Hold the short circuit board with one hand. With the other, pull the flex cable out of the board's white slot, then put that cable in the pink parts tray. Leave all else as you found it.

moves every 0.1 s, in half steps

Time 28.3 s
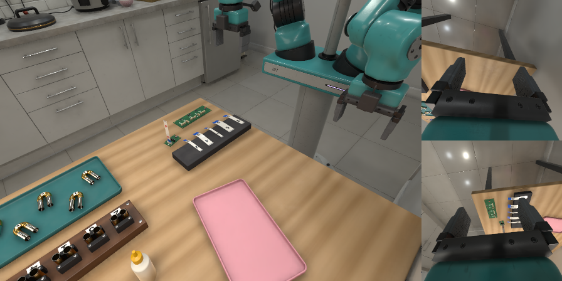C541 R515572440500600500571500430094 L587593357501600500572500430094

hold
R494502496499504498500 L492500501501496502500
R486506490496508495500 L480500503504492505500
R469516477492518490500 L458500508510484509500
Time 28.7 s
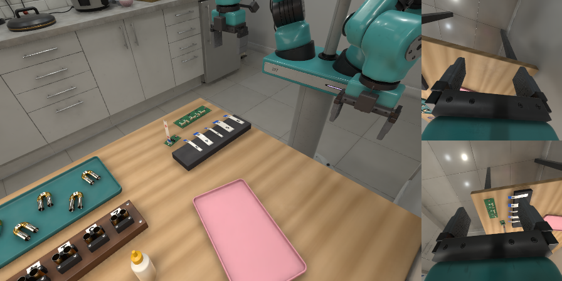C541 R513573438503600498568496427094 L584593357498600503575503434094

R450522464490530482472 L434500512513472514464
R436530454489538474500 L412500513518464517500
R427532447488542470500 L400498515524458519500
R424534444489544468500 L394498517526456521500
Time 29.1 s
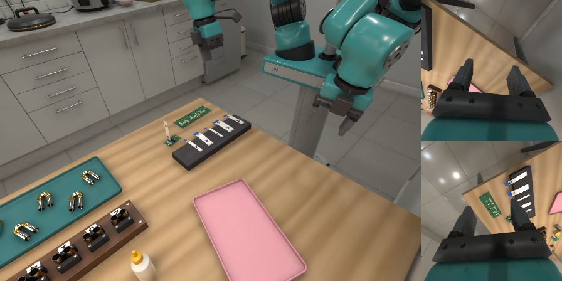C541 R499579428520597486541479411066 L565593360482597514589522459063

R421534442491546467500 L391498516527456518500
R422534444493544467500 L391498516531458517500
R422534444494542464500 L392496518533458516500
R421534442497542461500 L392496518535458516500
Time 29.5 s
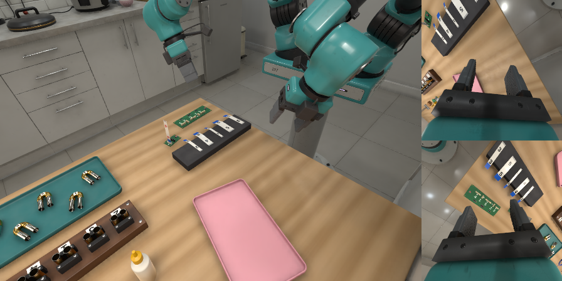C541 R481587415538588472503469405066 L541593364464589527592538496058

R422534444499540460500 L391496516536460513500
R422532446501538460500 L393496515540462512500
R424532446502536457500 L394496517542464511500
R432534445505534458500 L397496514541466509500
